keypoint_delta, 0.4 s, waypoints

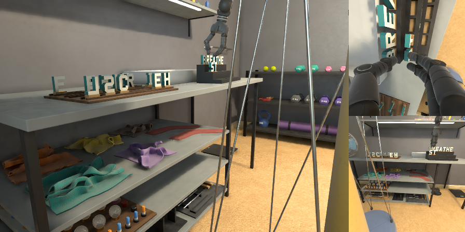R 244 -77 1453, -20 97 14, 83 24 -51, 24, tips 0 -36 177, 15 10 178, -15 11 178. Base. Camera 906, 0 21 98, 100 2 0

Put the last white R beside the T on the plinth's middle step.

R396498396510504494502500497t500500500i500500500m500500500 B500500500
